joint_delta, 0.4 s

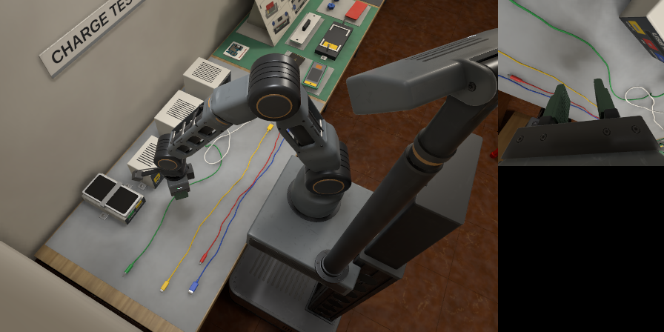R joints -25 24 118 0 37 -22, 416 169 123, 0 0 -100, 73 -68 0, 40. Torso joints 541. Base. Camera 41 520 1050, 22 -48 -85, -88 -47 4

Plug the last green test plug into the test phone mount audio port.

R384594346503560426500 B500500500
